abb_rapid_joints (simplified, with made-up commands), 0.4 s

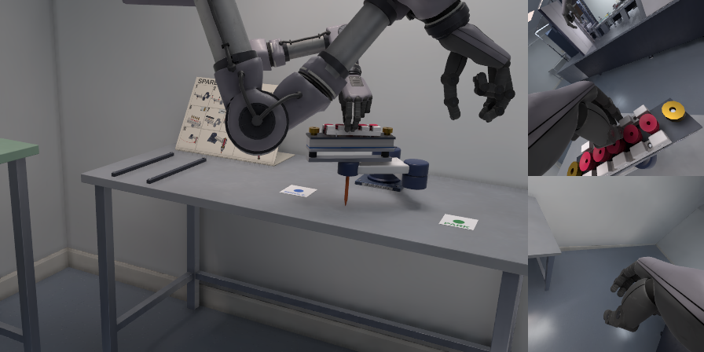R joints 13 17 128 16 -102 10, 479 -320 408, 0 0 -100, 100 0 0, 33, tips 15 22 124, 23 71 125, 5 71 125, -11 40 66, -27 38 59. L joints 10 35 95 73 -95 -75, 436 359 243, 1 -2 -100, -11 99 -2, 6, tips 14 -35 124, 21 -56 125, 5 -57 125, -12 -43 56, -28 -40 51. Torso joints 634. Base. Camera 88 -1224 564, 7 96 -28, 100 -7 3
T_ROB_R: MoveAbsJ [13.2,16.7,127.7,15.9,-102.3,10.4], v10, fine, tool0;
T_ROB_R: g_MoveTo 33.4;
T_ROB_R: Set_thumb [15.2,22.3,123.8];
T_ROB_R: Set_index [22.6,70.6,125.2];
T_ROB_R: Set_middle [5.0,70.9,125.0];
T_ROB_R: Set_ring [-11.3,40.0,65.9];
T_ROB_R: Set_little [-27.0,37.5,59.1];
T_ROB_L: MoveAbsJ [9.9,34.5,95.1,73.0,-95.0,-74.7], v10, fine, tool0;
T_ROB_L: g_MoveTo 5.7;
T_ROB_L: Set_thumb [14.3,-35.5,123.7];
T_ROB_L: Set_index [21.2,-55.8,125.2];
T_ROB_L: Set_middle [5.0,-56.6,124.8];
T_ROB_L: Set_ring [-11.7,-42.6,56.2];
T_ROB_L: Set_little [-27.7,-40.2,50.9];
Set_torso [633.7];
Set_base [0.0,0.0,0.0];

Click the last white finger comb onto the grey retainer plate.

T_ROB_R: MoveAbsJ [13.2,16.7,127.7,16.0,-102.3,10.5], v10, fine, tool0;
T_ROB_R: g_MoveTo 34.1;
T_ROB_R: Set_thumb [15.3,22.2,123.8];
T_ROB_R: Set_index [22.6,71.0,125.9];
T_ROB_R: Set_middle [5.0,71.7,125.0];
T_ROB_R: Set_ring [-11.4,40.0,66.0];
T_ROB_R: Set_little [-27.3,37.5,58.7];
T_ROB_L: MoveAbsJ [9.8,33.9,93.8,72.2,-94.6,-75.9], v20, fine, tool0;
T_ROB_L: g_MoveTo 0.0;
T_ROB_L: Set_thumb [17.2,-51.7,117.9];
T_ROB_L: Set_index [20.2,-44.8,121.2];
T_ROB_L: Set_middle [5.0,-49.4,121.7];
T_ROB_L: Set_ring [-11.6,-42.6,56.1];
T_ROB_L: Set_little [-27.4,-39.5,51.6];
Set_base [0.1,0.2,0.0];
